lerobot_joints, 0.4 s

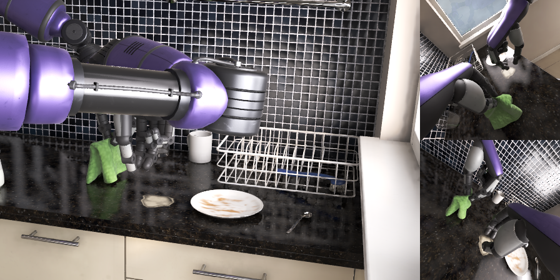R joints 84 5 -90 103 -133 76 -111, 627 205 112, 0 0 -100, 84 54 0, 24, tips 26 56 217, 41 107 219, 11 107 219, -17 70 116, -38 69 104. L joints -44 116 29 114 119 -30 -19, 644 411 132, -11 -9 -99, -70 71 1, 0, tips 26 -66 218, 42 -91 219, 10 -92 220, -18 -75 98, -39 -73 89. Torso joints 506. Camera -12 -1170 614, 52 81 -27, 85 -53 4
{"right_j1.pos": 84.3, "right_j2.pos": 4.8, "right_j3.pos": -90.5, "right_j4.pos": 102.9, "right_j5.pos": -132.5, "right_j6.pos": 76.1, "right_j7.pos": -110.7, "right_grip.pos": 15, "right_thumb_x.pos": 26.4, "right_thumb_y.pos": 56.4, "right_thumb_z.pos": 217.4, "right_index_x.pos": 41.1, "right_index_y.pos": 107.0, "right_index_z.pos": 218.9, "right_middle_x.pos": 11.0, "right_middle_y.pos": 106.8, "right_middle_z.pos": 219.1, "right_ring_x.pos": -17.1, "right_ring_y.pos": 70.2, "right_ring_z.pos": 115.9, "right_little_x.pos": -37.5, "right_little_y.pos": 68.5, "right_little_z.pos": 104.4, "left_j1.pos": -44.0, "left_j2.pos": 116.0, "left_j3.pos": 28.7, "left_j4.pos": 114.4, "left_j5.pos": 119.5, "left_j6.pos": -30.2, "left_j7.pos": -18.8, "left_grip.pos": 0, "left_thumb_x.pos": 26.1, "left_thumb_y.pos": -65.9, "left_thumb_z.pos": 218.1, "left_index_x.pos": 41.5, "left_index_y.pos": -90.6, "left_index_z.pos": 219.2, "left_middle_x.pos": 10.4, "left_middle_y.pos": -92.3, "left_middle_z.pos": 219.9, "left_ring_x.pos": -17.8, "left_ring_y.pos": -75.3, "left_ring_z.pos": 97.9, "left_little_x.pos": -38.6, "left_little_y.pos": -73.1, "left_little_z.pos": 89.1, "t1.pos": 506.3}

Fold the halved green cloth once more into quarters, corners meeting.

{"right_j1.pos": 84.3, "right_j2.pos": 4.9, "right_j3.pos": -90.4, "right_j4.pos": 102.8, "right_j5.pos": -132.4, "right_j6.pos": 76.1, "right_j7.pos": -110.8, "right_grip.pos": 15, "right_thumb_x.pos": 26.6, "right_thumb_y.pos": 56.4, "right_thumb_z.pos": 217.3, "right_index_x.pos": 41.1, "right_index_y.pos": 107.6, "right_index_z.pos": 219.0, "right_middle_x.pos": 11.1, "right_middle_y.pos": 106.5, "right_middle_z.pos": 219.2, "right_ring_x.pos": -17.2, "right_ring_y.pos": 69.9, "right_ring_z.pos": 116.1, "right_little_x.pos": -36.7, "right_little_y.pos": 67.8, "right_little_z.pos": 104.2, "left_j1.pos": -44.3, "left_j2.pos": 115.9, "left_j3.pos": 28.8, "left_j4.pos": 114.5, "left_j5.pos": 119.2, "left_j6.pos": -29.1, "left_j7.pos": -18.7, "left_grip.pos": 0, "left_thumb_x.pos": 28.5, "left_thumb_y.pos": -90.9, "left_thumb_z.pos": 210.0, "left_index_x.pos": 38.8, "left_index_y.pos": -80.6, "left_index_z.pos": 215.8, "left_middle_x.pos": 9.7, "left_middle_y.pos": -80.2, "left_middle_z.pos": 214.2, "left_ring_x.pos": -17.5, "left_ring_y.pos": -75.8, "left_ring_z.pos": 97.3, "left_little_x.pos": -37.3, "left_little_y.pos": -72.3, "left_little_z.pos": 89.6, "t1.pos": 506.3}
